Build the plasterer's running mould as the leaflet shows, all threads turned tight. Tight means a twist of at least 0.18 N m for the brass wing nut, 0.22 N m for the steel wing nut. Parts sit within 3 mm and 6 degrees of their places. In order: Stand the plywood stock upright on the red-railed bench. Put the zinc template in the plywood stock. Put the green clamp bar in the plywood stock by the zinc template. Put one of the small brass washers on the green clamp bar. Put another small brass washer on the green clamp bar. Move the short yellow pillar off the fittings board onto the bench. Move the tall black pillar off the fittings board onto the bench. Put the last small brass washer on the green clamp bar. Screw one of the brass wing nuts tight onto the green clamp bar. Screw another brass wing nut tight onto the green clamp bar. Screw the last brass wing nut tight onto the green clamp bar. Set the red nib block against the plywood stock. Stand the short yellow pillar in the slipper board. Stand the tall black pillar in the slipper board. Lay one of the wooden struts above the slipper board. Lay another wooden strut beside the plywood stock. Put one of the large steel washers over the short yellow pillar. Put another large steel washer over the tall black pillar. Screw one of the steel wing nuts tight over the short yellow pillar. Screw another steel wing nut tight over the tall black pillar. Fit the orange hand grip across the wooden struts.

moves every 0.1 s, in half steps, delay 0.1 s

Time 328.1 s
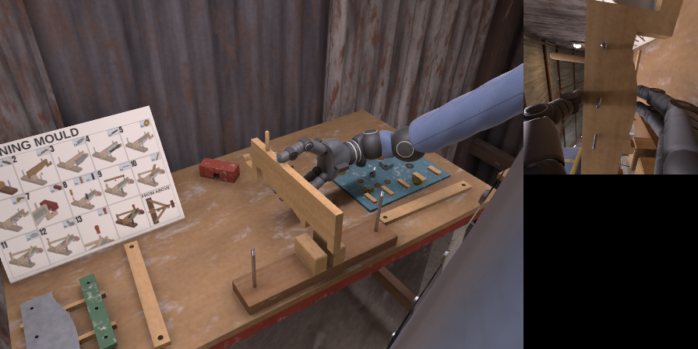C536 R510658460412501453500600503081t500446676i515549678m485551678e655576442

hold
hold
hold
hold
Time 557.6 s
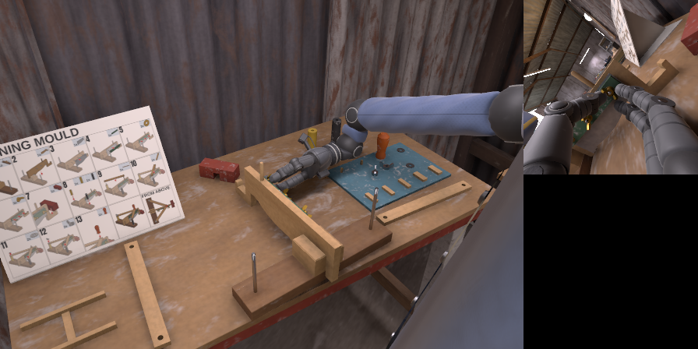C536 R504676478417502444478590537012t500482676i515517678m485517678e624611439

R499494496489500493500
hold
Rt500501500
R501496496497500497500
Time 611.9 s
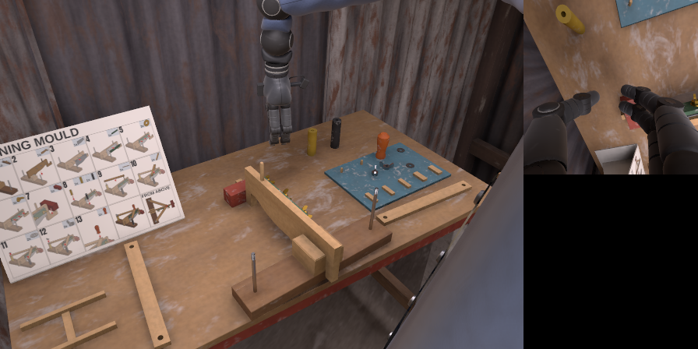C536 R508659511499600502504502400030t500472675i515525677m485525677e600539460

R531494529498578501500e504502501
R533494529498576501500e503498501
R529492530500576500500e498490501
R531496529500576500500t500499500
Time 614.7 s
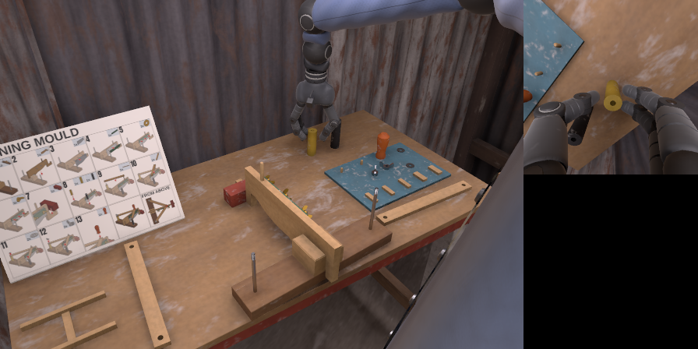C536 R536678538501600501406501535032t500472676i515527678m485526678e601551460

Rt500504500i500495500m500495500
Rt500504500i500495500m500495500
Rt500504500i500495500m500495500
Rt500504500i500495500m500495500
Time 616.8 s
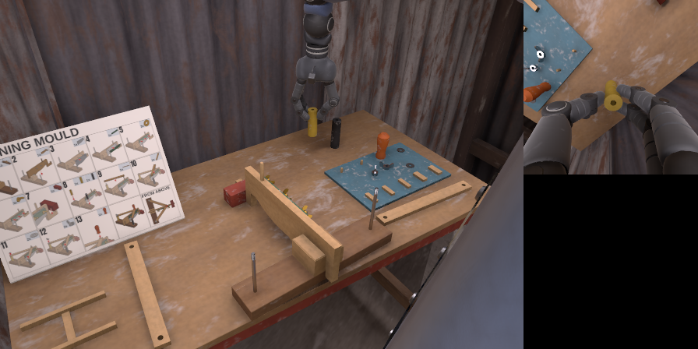C536 R533652531501600502403500526014t500481675i515518678m485516677e610533459

R467452393497470499500e519454493
R464456390496468501500e513448494
R463468386496466499500e509466495
R465474385496466499500e503480497
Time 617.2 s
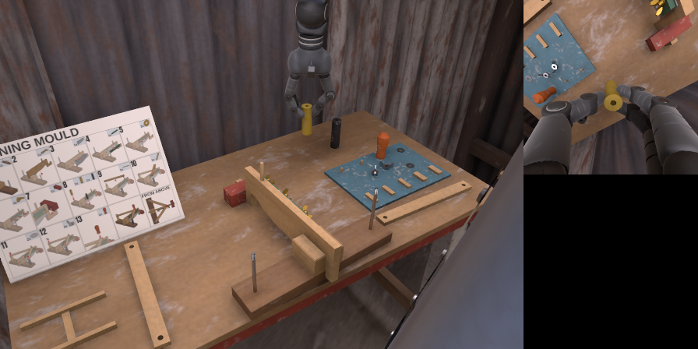C536 R526643508501600501400501502014t500481675i515518678m485516677e616523458

R463476386496464499500e501484497
R463478386496462499500e497488499
R463480386496462501500t500522490i500479491e489488499
R462482384496460501500
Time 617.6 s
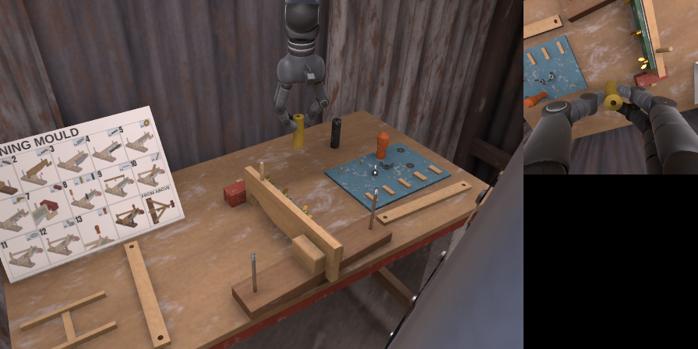C536 R519639488501600500402501479014t500481675i515518678m485516677e616518457

R462482384496460501500
R462484384496460501500
R461486387496462499500e469488502
R461488387496462499500e458486502
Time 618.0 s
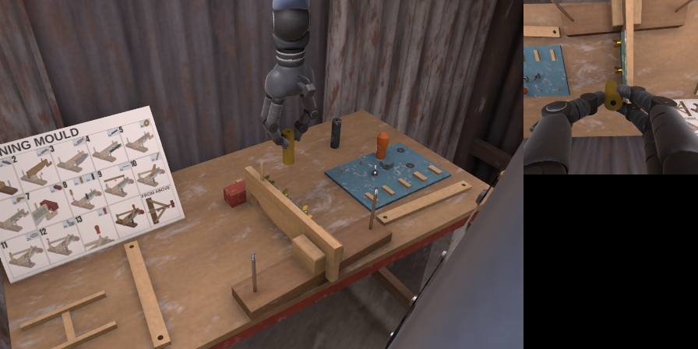C536 R511636464500600499413499451014t500481675i515518678m485516677e612515457

R462488384498462501500e458490502
R461490382498462501500e456494502
R461490382496464501500e452494502
R461492382496466501500e443496501
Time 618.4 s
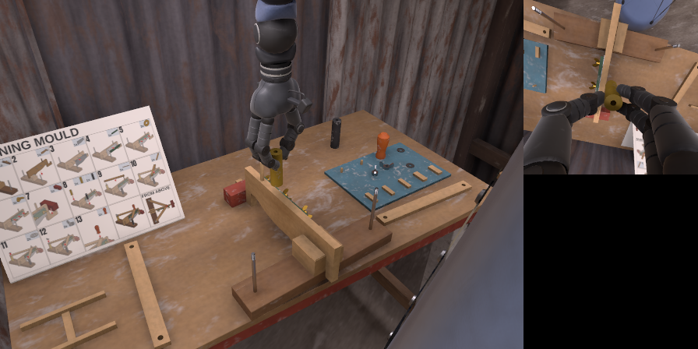C536 R503634440500600498430499429014t500481675i515518678m485516677e601512457

R462494384496468501500e436496499
R463498386496472501500e434500498
R463504388498476501500e427508498
R467510399498480501500e431510496
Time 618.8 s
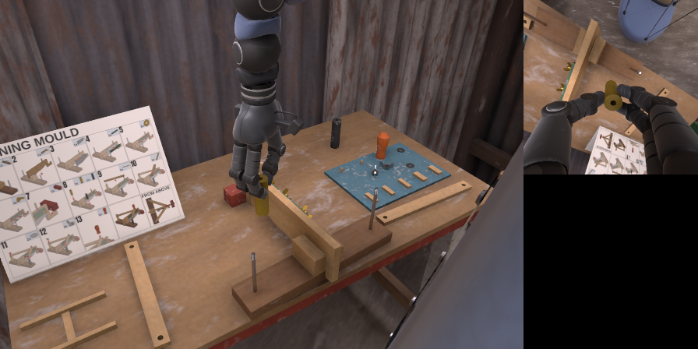C536 R493634412500600497449498414014t500481675i515518678m485516677e585511456

R476520426498486501500
R486524452
R492516477
hold
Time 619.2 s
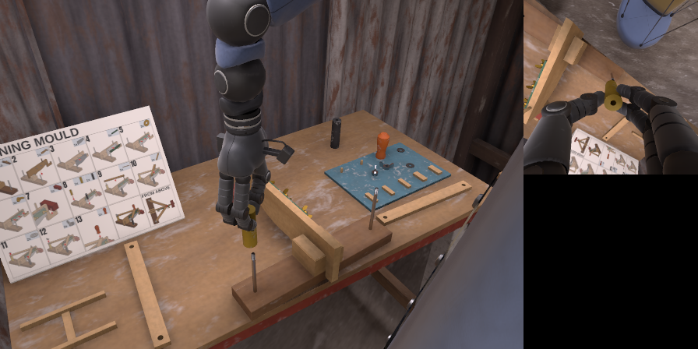C536 R490638401500600497455497411014t500481675i515518678m485516677e575514456

hold
hold
hold
hold
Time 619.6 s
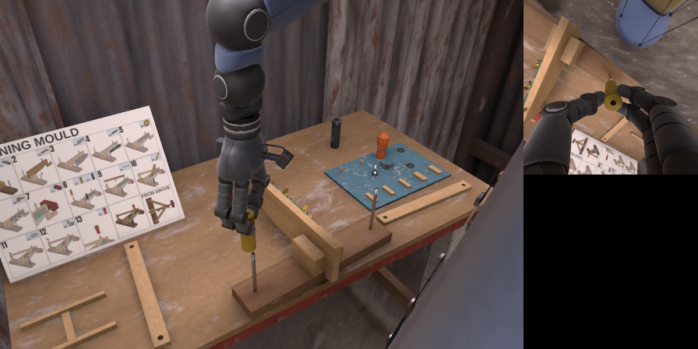C536 R489639401500600496455497411014t500481675i515518678m485516677e575514456

hold
R499498496
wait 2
R499498498
hold
R503500497i500478490m500485494
R513504494501500502500
R513508494
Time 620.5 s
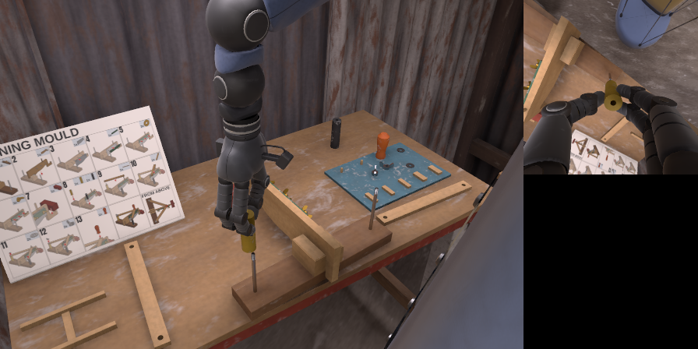C536 R491640401499600496455496411014t500481675i515518677m485516677e576515456

R507512495
R499516498
R497518499
R499514496
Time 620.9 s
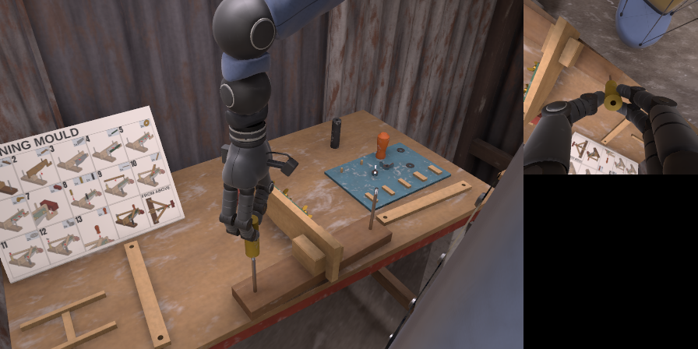C536 R491643401499600496455496411013t500481675i515517677m485516677e576517457

hold
hold
R499496498
hold
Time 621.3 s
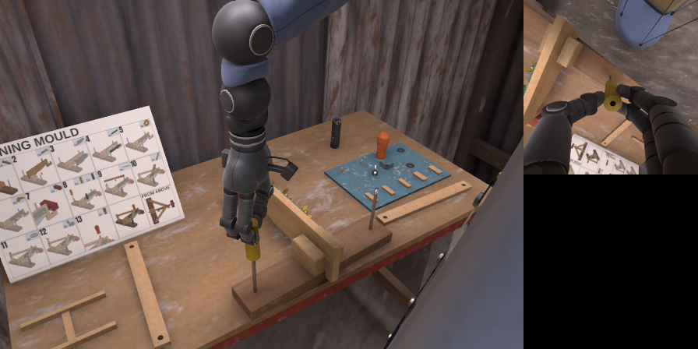C536 R491644401499600496455496411013t500481675i515517677m485516677e576518457

R499508496
R497528499e499520504
R497548499e498534507
R499562498e496544508
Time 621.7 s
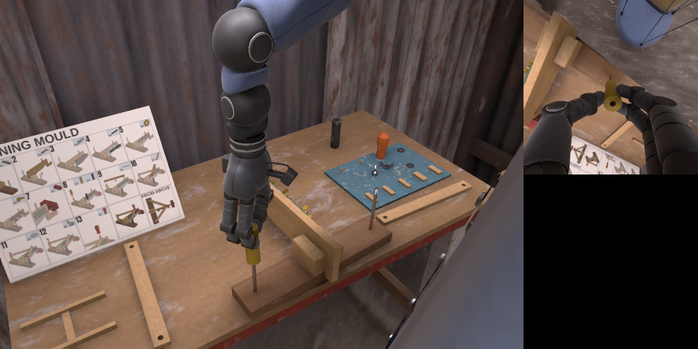C536 R491652401499600496455496411013t500481675i515517677m485516677e575522457

R499568498e494550506
R497568499e493550505
R497560499e497548503
R499550496e501540504
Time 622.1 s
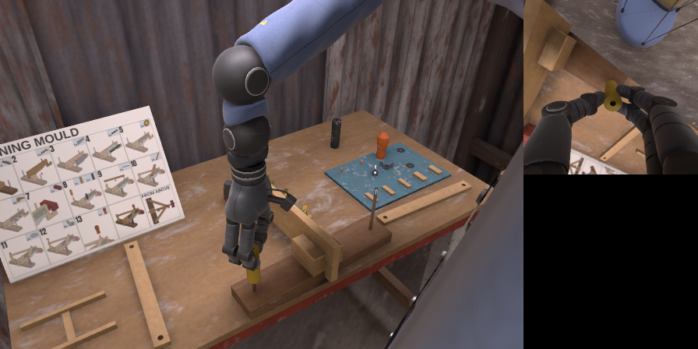C536 R491665401500600496455496411013t500481675i515517677m485516677e572532458

R499534496e499524503
R499522496
R499510496
R501506497
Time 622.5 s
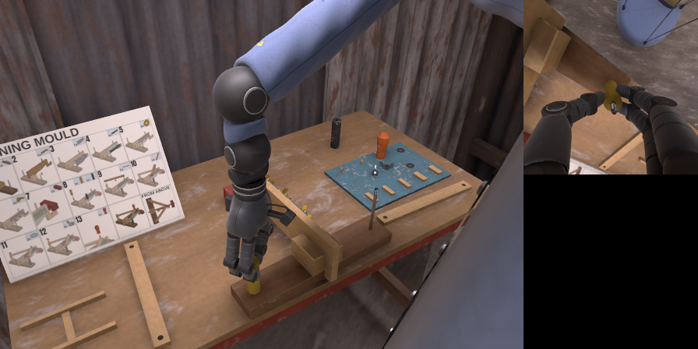C536 R491671401499600497455497411013t500481675i515517677m485516677e571536458

hold
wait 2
Rt500511496i500489496m500492498
R499498496t500501500i500499500m500499500
Rt500499500i500501500m500501500
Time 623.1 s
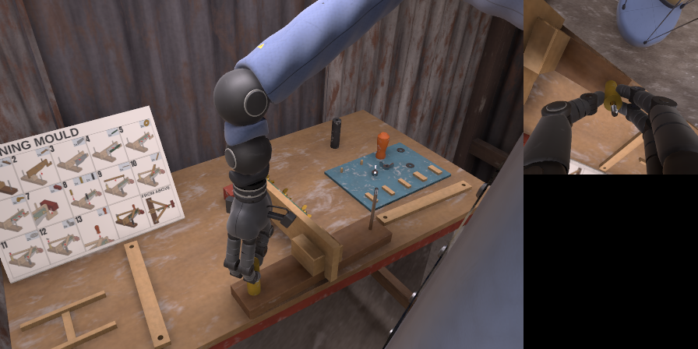C536 R491670401499600497455497411015t500480676i515518677m485517677e571536458

Rt500498500i500503500m500503500
Rt500497500i500503500m500504500
Rt500492500i500508500m500510500
Rt500491500i500509500m500510500
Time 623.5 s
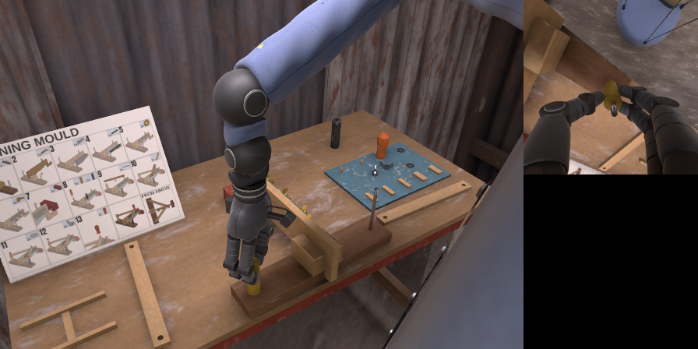C536 R491671401499600496455497411024t500475676i515523678m485521677e571536458

Rt500494500i500507500
Rt500498501m500504501
hold
hold
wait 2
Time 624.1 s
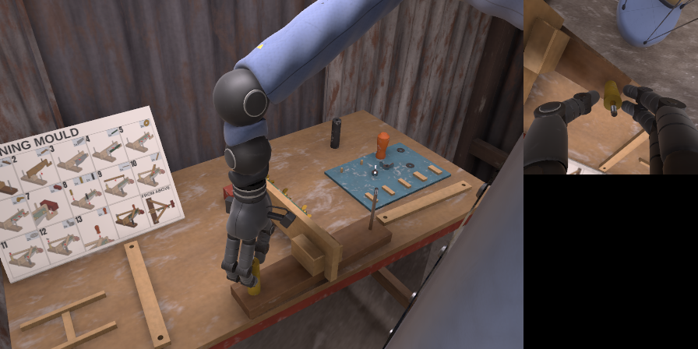C536 R491671401499600496455497411037t500470677i515529678m485530678e571536458

R501478497
R501456497
R499440496
R499432498
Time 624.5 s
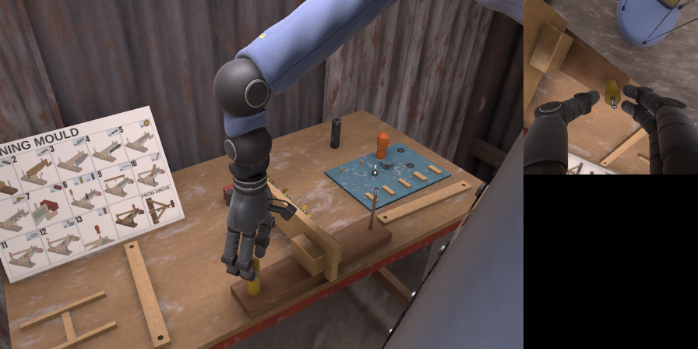C536 R491663401499600497455496411037t500470677i515529678m485530678e573531458

R504426505500504500500e528450501
R511424519500510500500e542448500
R523434554499518498500e566456502
R536450585499524498500e588472503
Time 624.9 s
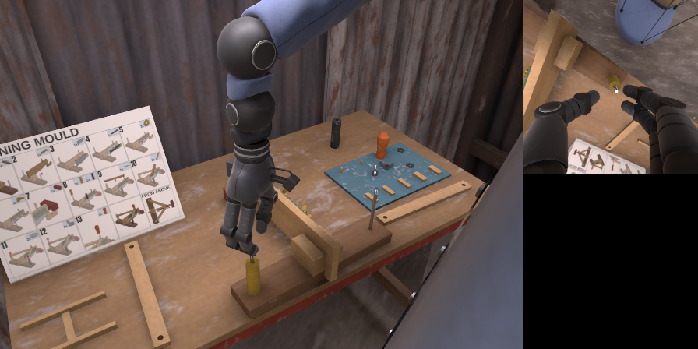C536 R495647410499600497446496416037t500470677i515530678m485530678e581521458

R545466605499528498500e599484504
R548482608501532497500e592498502
R545492607501534497500e582502499
R544496608501536497500e575506497
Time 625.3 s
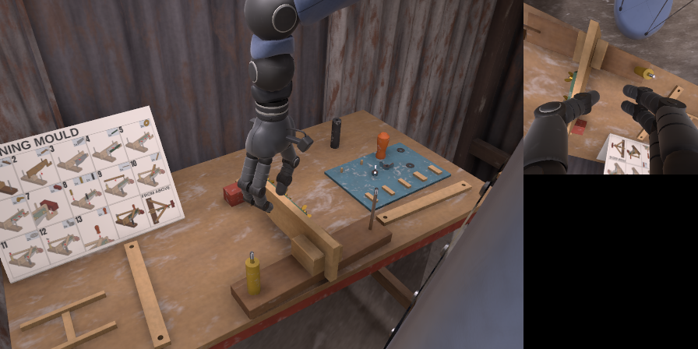C536 R504644431499600496430497429037t500470677i515530678m485530678e601518458

R544498610501538497500e571508497
R546500609503538497500e564510497
R545502607504538499500e556514496
R545504607504540499500e551512495
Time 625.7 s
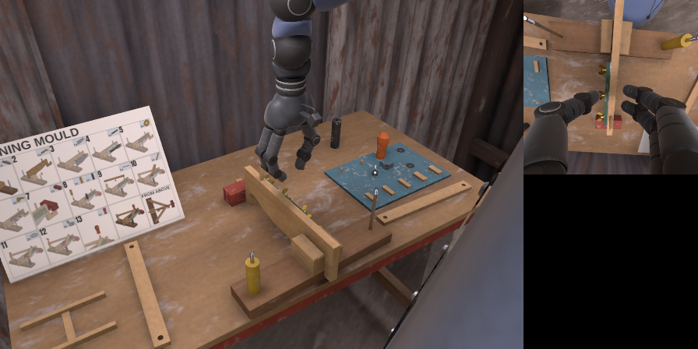C536 R514644455499600497413498452037t500470677i515530678m485530678e616520457

R545506607504540499500e539512495
R545508607504540499500e530514496
R545508607504542499500
R545508607504542499500
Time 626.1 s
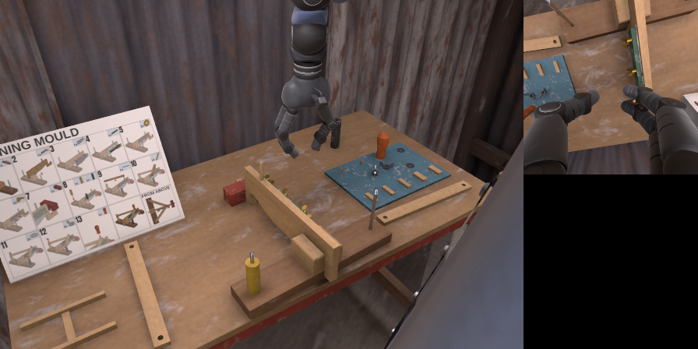C536 R526647482499600498401499484037t500470677i515530678m485530678e623523456

R546510609503540497500
R545512607503540497500e501516502
R543512606504538499500e499516503
R544512608504538499500e489516504
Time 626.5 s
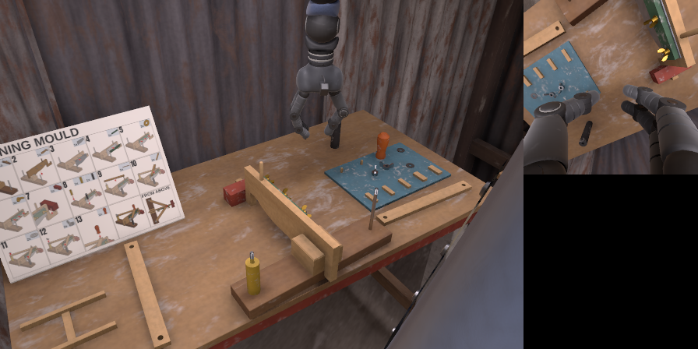C536 R536650506500600498401500514037t500470677i515530678m485530678e625526456

R545516607504536499500e485524505
R545518607504534499500e473526507
R546518609504532499500e463524509
R543522606504528499500
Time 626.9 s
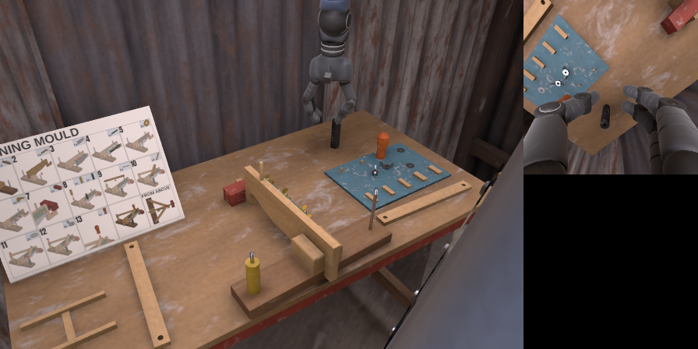C536 R546654527501600499407501536037t500470677i515530678m485530678e620530458

R542526602504526501500
R538530591504522501500
R527532565504512499500
R513530538504504499500
